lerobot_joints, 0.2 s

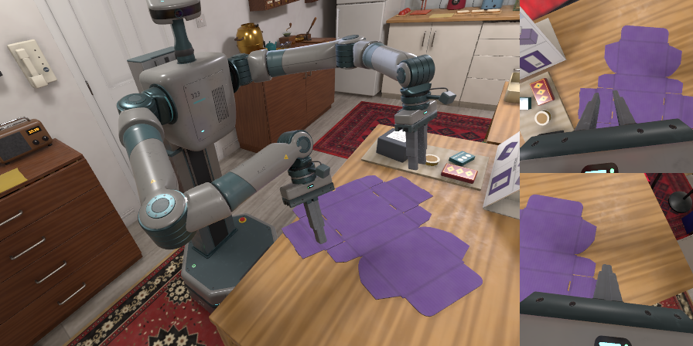R joints 76 31 -78 109 55 -102 99, 655 -151 901, 38 -19 -91, -46 -89 0, 0. L joints 96 27 -93 71 90 -80 30, 790 183 983, 21 -8 -97, -26 -97 3, 32. Torso joints 668. Base. Camera 897 -593 1488, -56 59 -58, 78 61 -13
{"right_j1.pos": 75.7, "right_j2.pos": 30.9, "right_j3.pos": -78.2, "right_j4.pos": 109.4, "right_j5.pos": 54.8, "right_j6.pos": -102.3, "right_j7.pos": 99.4, "right_grip.pos": 0, "left_j1.pos": 96.5, "left_j2.pos": 26.5, "left_j3.pos": -93.2, "left_j4.pos": 71.0, "left_j5.pos": 89.6, "left_j6.pos": -79.6, "left_j7.pos": 30.0, "left_grip.pos": 25, "t1.pos": 667.8, "forward.pos": 0.0, "left.pos": 0.0, "turn_left.pos": 0.0}

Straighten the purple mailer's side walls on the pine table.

{"right_j1.pos": 72.2, "right_j2.pos": 28.7, "right_j3.pos": -80.6, "right_j4.pos": 108.1, "right_j5.pos": 50.7, "right_j6.pos": -100.2, "right_j7.pos": 101.5, "right_grip.pos": 0, "left_j1.pos": 90.8, "left_j2.pos": 30.8, "left_j3.pos": -92.3, "left_j4.pos": 71.9, "left_j5.pos": 84.5, "left_j6.pos": -68.5, "left_j7.pos": 19.4, "left_grip.pos": 6, "t1.pos": 667.8, "forward.pos": -0.1, "left.pos": 0.0, "turn_left.pos": 0.0}
